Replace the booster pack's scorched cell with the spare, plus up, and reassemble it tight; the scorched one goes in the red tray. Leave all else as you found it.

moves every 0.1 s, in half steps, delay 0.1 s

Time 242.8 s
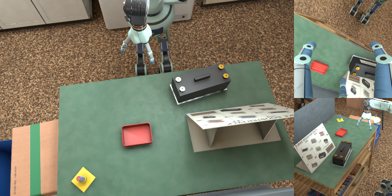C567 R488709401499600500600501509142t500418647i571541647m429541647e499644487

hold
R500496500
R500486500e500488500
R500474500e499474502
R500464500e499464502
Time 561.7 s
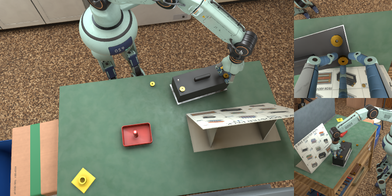C567 R589743384500600500594500465031t500477647i520512647m480512646e518651424

R500500500500382500500
R500500500500382500500
R500500500500384500500
R500500500498382499500
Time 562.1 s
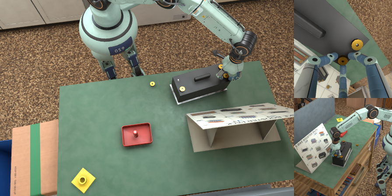C567 R589743384500600500586500552031t500477647i520512647m480512646e518651424

R500500500498384499500
R500500500500384500500
R500500500500382500500
R500500500498384499500t500505500i495497500m504498500
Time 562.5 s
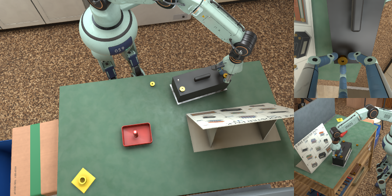C567 R589743384500600500512500599031t500477647i520512647m480512646e518651424

R500500500498384499500
R500500500500390500500t500505500m504498500
R500500500500432500500t500505500i495497500m504497500
Rt500500499i500500499m504497500
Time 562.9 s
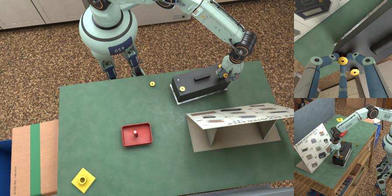C567 R589743384500600500432500573024t500480647i517510647m483510646e518651423

Rt500503499i497498499m503499499
R502500501500500500500t500507497i492495496m508496496
Rt500510496i489494495m509495495
R500500500500508500500t500511495i487492493m511494494
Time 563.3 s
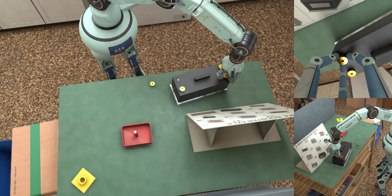C567 R589743384500600500425500566022t500481647i516509647m484509647e518651424

R500500500500550500500t500516492i480488488m517490489
R499500502500594500500t500518491i477487486m520488487
R499500502500614500500t500519490i475488484m521486485
R500498500500616500500t500521488i472487481m523484483
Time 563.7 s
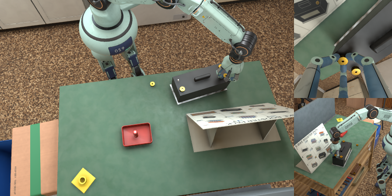C567 R589743384500600500455500589019t500482646i516507646m486510646e518651424

R500498500502618501500t500524487i470486479m526483481
R500498500502618501500t500524486i469486478m527482479
R500498500500616500500
R502498501500616500500m527481479
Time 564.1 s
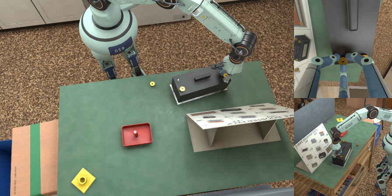C567 R589743384500600500541500591018t500483646i515507646m486510646e518651424

R502498501500618500500
R500498500500618500500
R500498500500618500500i468487478
R500498500502616501500
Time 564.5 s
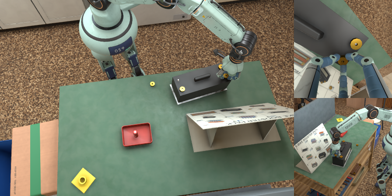C567 R589744384500600499597500525018t500483646i515507646m486510646e518651424

R500498500503616500500
R500498500500616500500
R500498500500616500500
R500498500500618500500
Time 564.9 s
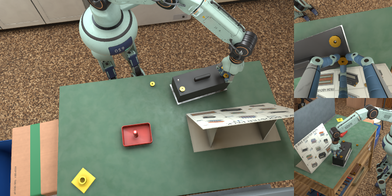C567 R589744384500600500580500440018t500483646i515507646m485509646e518652424

R498498499500618500500
R500498500500618500500
R499498502500616500500
R499498502500618500500i468488478m527480479
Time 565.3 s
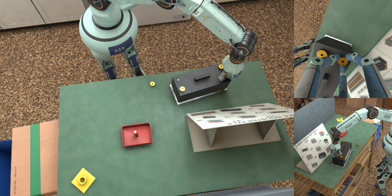C567 R589744384500600500504500400018t500483646i515507646m485509646e518652424

R499498502502618501500
R499498502502620501500
R497498500500618500500
R499498502500616500500t500518491i476489485m522485485
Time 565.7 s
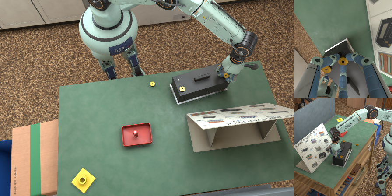C567 R589744383500600500417500444018t500483646i514508646m485509646e518652423

R499500502500618500500t500506497i491496496m508495496
R499500502500602500500t500499500i501500500m499501500
R499500502500520500500t500497500i503502500m497501500
R500500503500430500500t500496500i503503500m496502500
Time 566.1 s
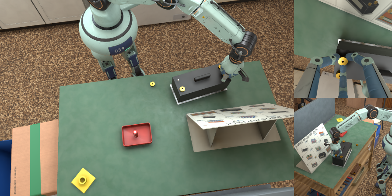C567 R589743383500600500401500515021t500481646i516508647m484510646e518652423

R500500503500390500500
R500500500500382500500i502501500
R500500500500382500500
R500500500500384500500
